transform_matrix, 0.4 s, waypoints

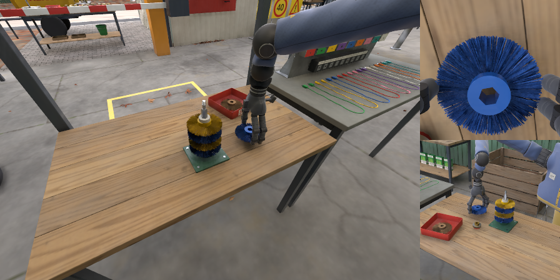R 716 -206 56, 0 0 -100, -98 -18 0, 120, tips 0 -72 177, 15 70 178, -15 69 178. Camera 140 -8 536, 73 -2 -68, -4 -100 0
matrix: 0.183 -0.983 0.000 0.716 -0.983 -0.183 0.000 -0.206 0.000 0.000 -1.000 0.056; gripper: 0.120; thumb: 0.000 -0.072 0.177; index: 0.015 0.070 0.178; middle: -0.015 0.069 0.178

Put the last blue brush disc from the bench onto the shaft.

matrix: 0.183 -0.983 -0.001 0.706 -0.983 -0.183 -0.001 -0.182 0.001 0.001 -1.000 0.206; gripper: 0.105; thumb: 0.000 -0.048 0.178; index: 0.015 0.051 0.179; middle: -0.015 0.049 0.179
